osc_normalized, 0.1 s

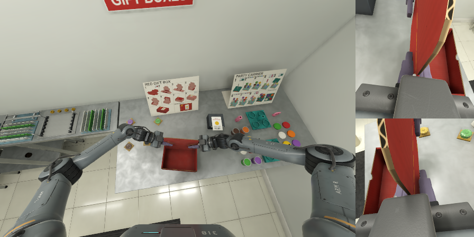R 373 -83 1033, 1 85 -53, 100 -1 0, 19. L 383 48 1033, -14 -84 -53, -99 16 2, 10. Base. Head 0 66. Camera 218 0 1806, 40 0 -91, 0 -100 0

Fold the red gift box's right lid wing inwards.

[0.000, 0.000, 0.000, 0.000, 0.000, 0.000, 0.59, 0.000, 0.000, 0.000, 0.000, 0.000, 0.000, 1.00, 0.120, -0.010, -0.001, 0.000, 0.000]
